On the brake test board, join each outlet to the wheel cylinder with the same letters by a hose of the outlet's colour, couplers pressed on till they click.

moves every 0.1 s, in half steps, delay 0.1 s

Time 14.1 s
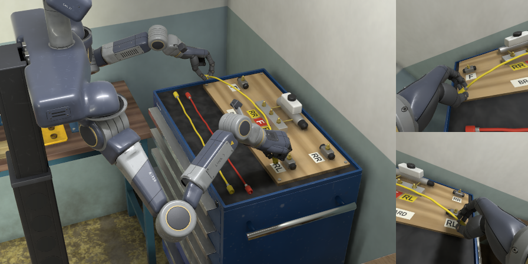C535 R558759583510592538597483516009t516536624i524559625m506560625r490543556l478542551e484749501 L509758698538591487423523440009t516464624i524441625m507440625r490457556l478458551e398752701

R542480515531510496500 L538480477481484474500
R544482516533510497500 L541482477482484472500e527536470
R544484516533510497500 L543484470482484472500e530536465
R544486516533512497500m500493497 L544486469482484472500e536538459
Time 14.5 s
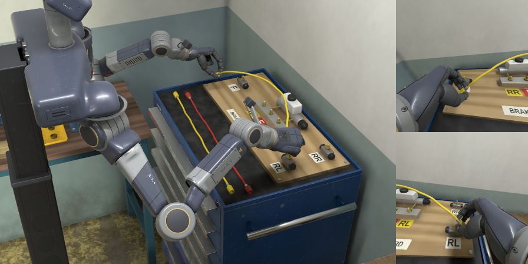C535 R568754587515580558598479504009t516536624i524559625m506560626r490543556l478542551e484753505 L519754693558579480437528428009t516464624i524441625m507440625r490457556l478458551e404759695

R547488516533512497500 L546490465482484472500e537540453
R546492518531510496500t501514495i499493498m500492496 L547492464482482472500e540538449
R545494519531510496500t500512496i499494498m500493497 L549496460482482472500t500487495i499506498e539534447
R543498518533512497500t501514495i499493498m500492496 L548498459482484472500t500488496
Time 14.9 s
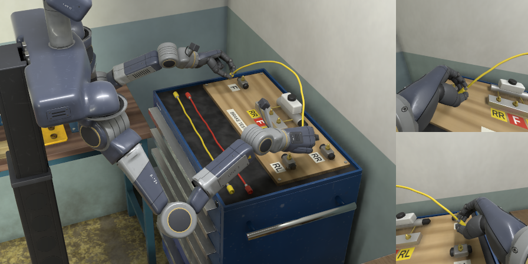C535 R579751592522564574597478491009t516536624i524559625m506560625r490543556l478542551e485756511 L531751685575562479453529417009t516464624i524441625m507440625r490457556l478458551e412767684

R541502517533512497500t501516494i498492497m500491496 L546500458481484471500t501486495i499507498
R539504518534512496500t501518493i498491497m499490495 L545504460481484471500i499506498
R537506517533510497500m499490496 L543508459482484472500t501485495i499507498m499509497
R534510517531510496500 L540510459482482472500t501487495i499506498m499508497
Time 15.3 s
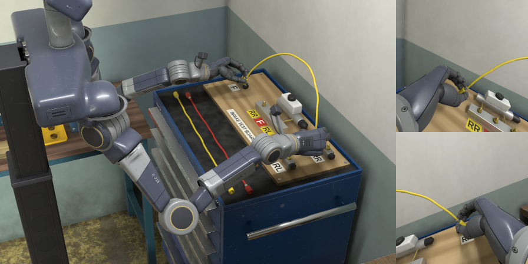C535 R589751596529543585595480477009t516536624i523559625m506560625r490543556l478542551e486760519 L542751676589542481469524408009t516464624i524441625m507440625r490457556l478458551e420773671

R531512515531512496500t501512496i499494498m500493497 L537514464482482472500t501485495i499507498m499509497e533506467
R526516515532512499500t501513496m500492497 L533516467482484472500t500487496i499506498m500507497
R520522513527508498500t501512496m500493497 L528518471485486476500
R517524511521506497500 L522522474487490482500
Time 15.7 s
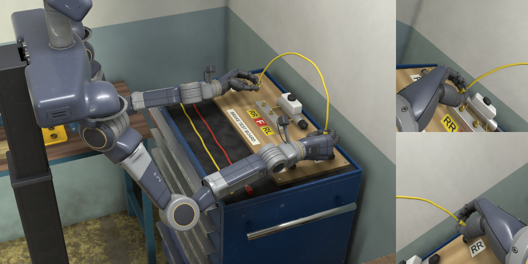C535 R596754600537522590593486466009t516535624i523559625m506560625r490543556l478542551e486762524 L551754668597522488485516403009t516465624i524441625m506440626r490457556l478458551e426774664

R511520505511506498500 L514520483493494488500
R502518504 L505516492
R499510502 L498510499
hold
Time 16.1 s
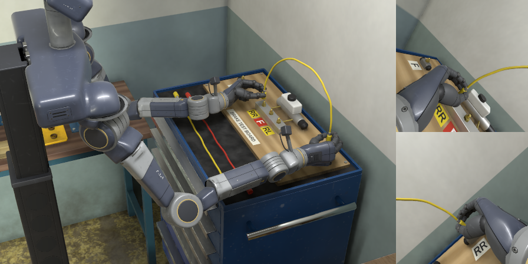C535 R599759601539515591592487462009t516535624i523559625m506560625r490543556l478542551e488761525 L554759665599515491489513401009t516465624i524441625m506440626r490457556l478458551e428774663

hold
hold
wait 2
R495498504 L499498502
hold
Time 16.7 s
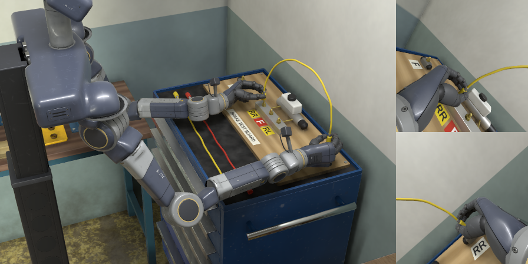C535 R599759601540515591592487462009t516535624i523559625m506560625r490543556l478542551e488761525 L554759665599515491489513401009t516465624i524441625m506440626r490457556l478458551e428774663

L497498501
hold
hold
R497502501499500497500t501515495i499493498m499491496 L500504500499500502500t501484495i499507498m499509496
R499506502500500496500t501518494i499492497m499490496 L503510499t501482493i498508497m499510495
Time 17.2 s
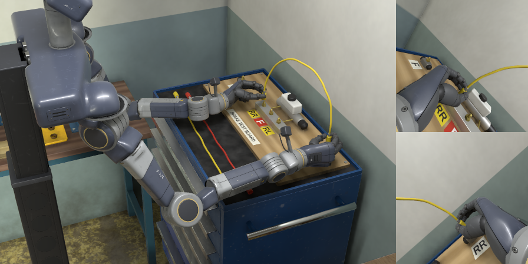C535 R599759601540515591592487462009t516535624i523559625m506560625r490543556l478542551e488761525 L554759665598515491489513401009t516465624i524441625m506440626r490457556l478458551e428774663

R500510500500500496500i499491497 L503514499497500501500t501481493
R498514499t501518493 L500516500i498509497
R496520502t501519493 L498518499m500510496
R496526502 L498524499t501480492m500511495
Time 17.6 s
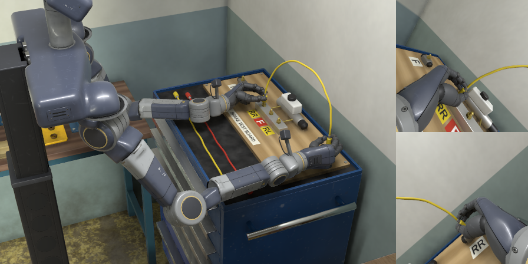C535 R599761601540514591591484462009t516536624i524559625m506560626r490543556l478542551e490758522 L555762665598515491489512401009t516464624i523441625m506440625r490457556l478458551e428774662

R497530505494500501500t501521491i498489496m500488494 L500530500502500504500t502477491i499511496m499512495
R497538505488500504500t501524490i498488495m499486493 L501538498503500509500t501475489i498512495m499514494
R497538508485498505500t500526489i497486495m499485493 L502538497502500511500t500474489i498513495
R497536508487498506500 L504536498501500513500m499515493
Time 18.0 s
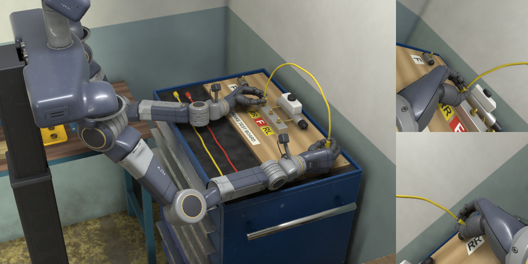C535 R598765601540517590591482462008t520538623i524561625m506561626r490543556l478542551e490757523 L555765665598517491489514402008t520463624i524440625m507440626r490457556l478458551e429774662

hold
R500532507i497484494 L504532500
R501518506503498502500 L504518500497500501500
R500504504510498499500 L503504502497500493500
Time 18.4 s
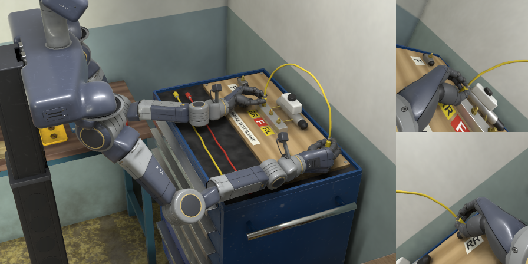C535 R598765601540519590591481463007t521540623i525562626m506562626r490543556l478542551e491757523 L554765664598519492489515402007t521462623i526439626m506439626r490457556l478458551e429774662

R500502504507500500500 L502502501
L502502501498502499500
hold
hold
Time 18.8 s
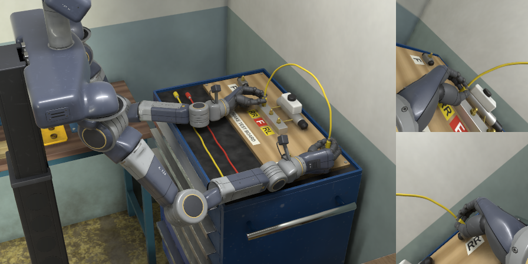C535 R599765601541514590591481462007t520539624i524561626m506561626r490543556l478542551e490757522 L555765665598515491489515402007t520462624i524440625m506440626r490457556l478458551e428774662

hold
R498500503 L500502500i497515495
Rt497517493i498489496m499489495r500499502l500499501 L499500502t498483493i498510496m500511495r500501502l501501502
R496500502t496502498i499498498m500497497r500499504l500499503 Lt496497498i499502499m500502498r500501503l501501503
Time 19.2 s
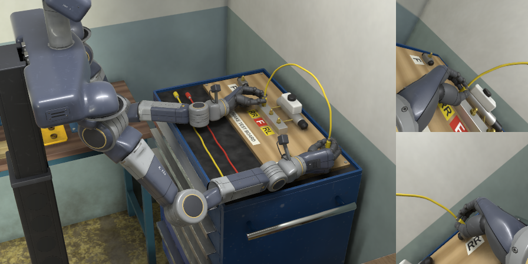C535 R599764601540514590591482462007t520538624i524560626m506561626r490543556l478542551e490757522 L555765665598516491489515402008t520463624i524440626m506440626r490457556l478458551e428774662

R496500500t495492501i500504500m500503499r500498508l501497506 L494500501t495507501i499496500m500496500r500502508l501503507
R490498489t495491501i500504500m501504499r500499505l501498507 L482498503t495508501i500495500m500495500r500501505l500502504
R481494474t496491501i500504500m500504500 L466496504502500501500t496508501i499495500m500495500l500501502
R468486458490496501500t499495500i500502500m500502500r500500502 L447488509506504509500m500498500r500500502l500500502
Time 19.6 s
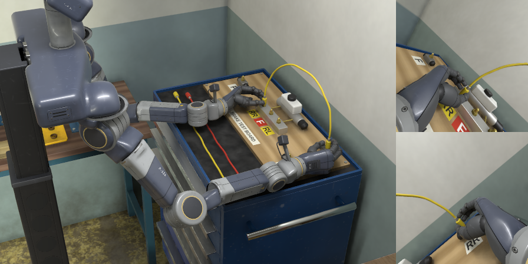C535 R597765599540515590591482462020t515530624i524565625m506565625r490541563l479539558e488758519 L551765665598516491488515402020t515470625i524436625m506435625r490459563l478460556e424776661

R458480451478492500500t500499500i500501500r500500502l500500501 L435482516511510516500t500501500i500499500e439516492
R455478455473492502500i500499500r500500502 L436480518515514521500i500501500r500500502
R459482464469492504500i500499500r500500502 L445484519519516526500r500500502l500500501
R457486470466490504500 L451486521520516527500
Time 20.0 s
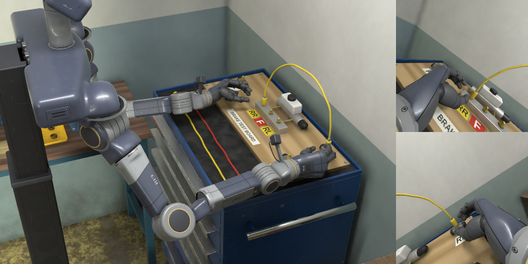C535 R588761589535533588593477471022t515528624i524565625m506565625r490541565l478539559e481758508 L538762669593533485476522405022t515472625i523435625m506435625r490459565l478461559e411779658

R456486472467490503500 L452486524520516527500r500501501l501500501
R452486471467490503500e491464447 L450488522518516528500
R448486474467490503500e493456448 L448488521518518528500
R447488475468490506500e491458454 L448490521520518527500
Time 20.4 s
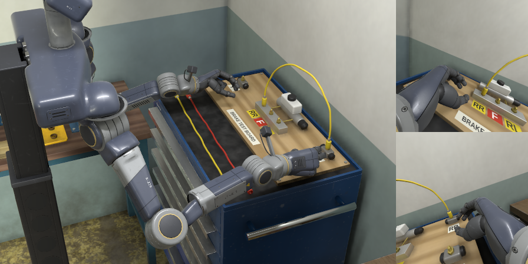C535 R578760582528555579595474484022t515529624i524565625m506565625r490541566l478539559e478751497 L527760673582554480460528413021t515472625i523435625m506435625r490460566l479461559e406779660

R447488478468490506500 L449490524520518527500e487488539
R446490480467488503500 L452494526518518528500e490486553
R446492480467488503500 L452494526518518528500
R446494480469490504500 L453496525519516529500
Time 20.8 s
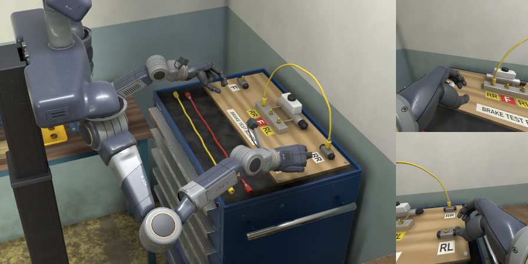C535 R566759576520573565597475498022t515529624i524565625m506565625r490541566l478539559e475743488 L516759679566572479443530424021t515472625i523435625m506435625r490460566l479461559e403776669

R447494483469490504500 L453496525519516529500
R448496485466490504500 L456498524518516528500
R448500485466490504500e504452479 L458500525518516528500
R449502486467490503500e506450483 L460502525519516526500
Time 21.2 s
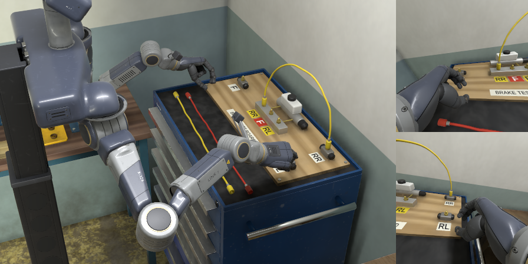C535 R555759572514588546597479510022t515529624i524565625m506565625r490541566l478539559e475733483 L506759684547587484428527436021t515472625i523435625m506435625r490460566l479461559e401771680

R451504488469490504500e509452487 L463504521519516526500
R455506488468490506500 L464506519518516528500
R457508489466490504500 L466508519518516528500e495460549
R460510491467490503500 L472512518518516528500
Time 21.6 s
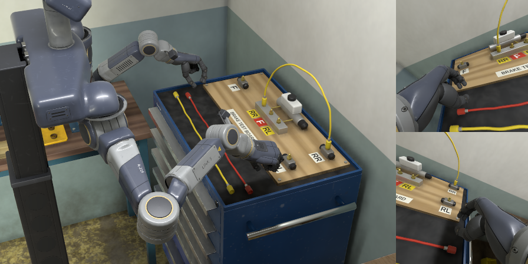C535 R544761568509597524597486522022t515529624i524565625m506565625r490541566l478539559e477723480 L498761689526596493416519449021t515472625i523435625m506435625r490460566l479461559e399763690

R464514493469490504500 L474514514518518528500
R467516496469492504500 L478516512519518526500
R472518496469492504500 L481518511519516526500
R479520496472492503500 L484520506515512524500
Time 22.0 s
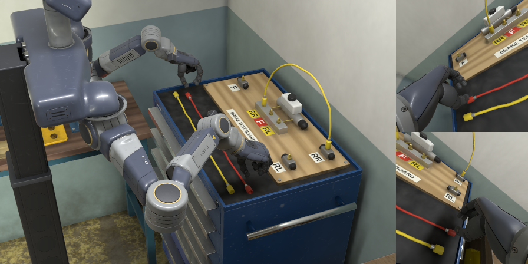C535 R537764566505600501595495531022t515529624i524565625m506565625r490541566l478539559e483716483 L492765693505600505408507462021t515472625i523435625m506435625r490460566l479461559e400756697

R485520497477492502500 L488522504511510519500
R488522500487496501500e517490511 L493522503508506510500
R491520499494498501500 L494520501502504504500
R494512498 L496512500
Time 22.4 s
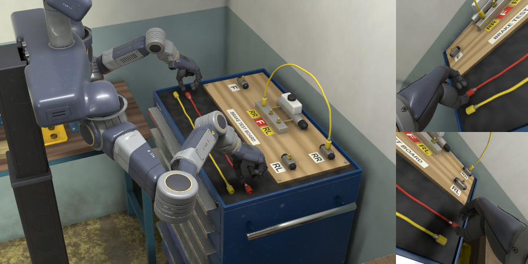C535 R535769565504599489594500535022t515529624i524565625m506565625r490541566l478539559e486714485 L490770694496599510406500467021t515472625i523435625m506435625r490460566l479461559e400755698

L497502498500500500500
hold
hold
hold
hold
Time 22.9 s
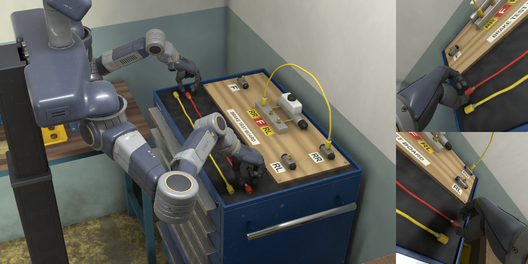C535 R535770565504599489594500535022t515529624i524565625m506565625r490541566l478539559e486715485 L490770694496599510406500467021t515472625i523435625m506435625r490460566l479461559e400755698

R498498499
R499500497
hold
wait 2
R500510504500498500500 L503512492
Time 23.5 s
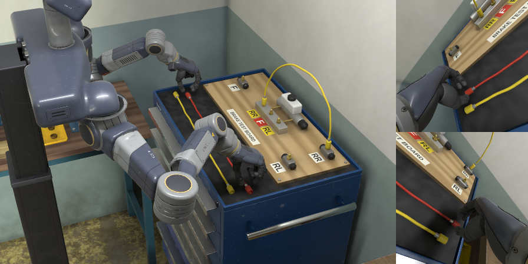C535 R535770565504599489594500535022t515529624i524565625m506565625r490541566l478539559e486715485 L490770694496599510406500467021t515472625i523435625m506435625r490460566l479461559e400755698

R499524509500496500500 L509524487500502500500
R498528506 L506528490
R499524502 L500526496
R497520501 L497520498e492506495
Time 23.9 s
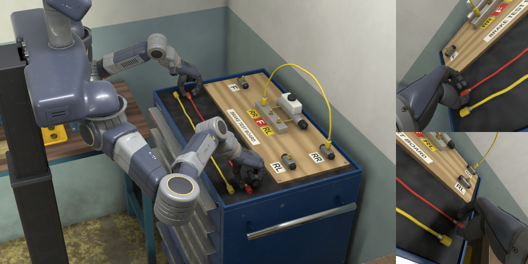C535 R536775566504599489593500536022t515529624i524565625m506565625r490541566l478539559e487718486 L492775692496599510405500468021t515472625i523435625m506435625r490460566l479461559e400758696

R496514500 L497514498
L497508501
hold
R498506499
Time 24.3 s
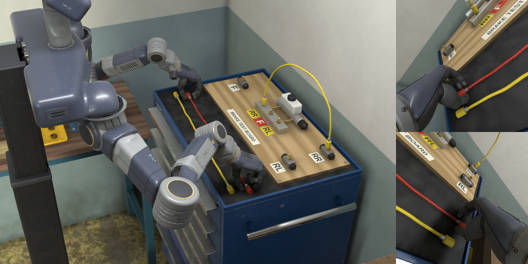C535 R535777566505599490593499536022t515529624i524565625m506565625r490541566l478539559e486719486 L492777692497599511405501468021t515471625i523436625m506435625r490460566l479461559e399758695

hold
Rt500505500i500497500m500496500 Lt500495500i501503501m500505500
Ri500496500 Lt500494500i500504500
Rt500506500m500495500 Lt500494500i500505500m500505500
Rt500505500i500495500m500495500 Lt500498500i500502500m500501500
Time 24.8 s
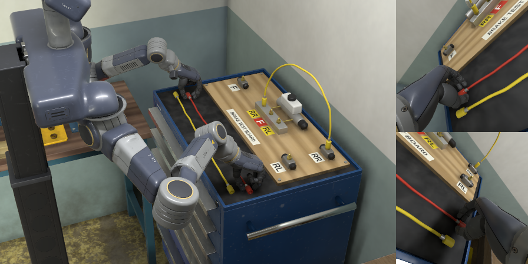C535 R536777566505599490593499536016t515532625i524564625m506562625r490541566l478539559e486719486 L492777692497599511405501468015t515468625i524437626m506439626r490460566l479461559e399758695

Rt500501500i500495500m500495500 Lt501492497i499505499m500504498r500500499l500500499
Ri500494500m500501500 Lt502484494i499508497m500507496r500500497l500500497
Rt500507498i499497499m500498499 Lt502481492i498511496m500510495
R494508498t501515495i499495498m500495497r500500498l500501498 Lt501484494r500500497
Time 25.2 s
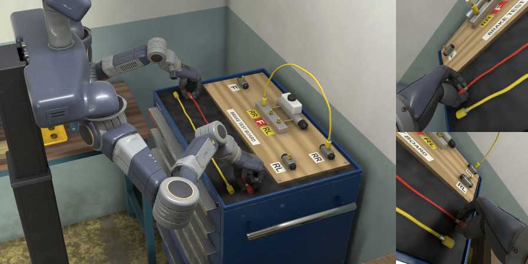C535 R536776566505599490593499536014t515532625i524561626m506561626r490541566l478539559e486719486 L492777692498599511405501468009t516464624i523440625m506439625r490460564l479461558e399759695

Rt502521492i498492496m499489495r500500497l501500497 Lt501483494r500500497l501499498
Ri499491497m499488495l501501497 Ll501499498
Rt502519493m499489495r500500497l501501497 Lr500500497l500499498
R495504497i499491497r500500497 L494504498r500500497l500500498
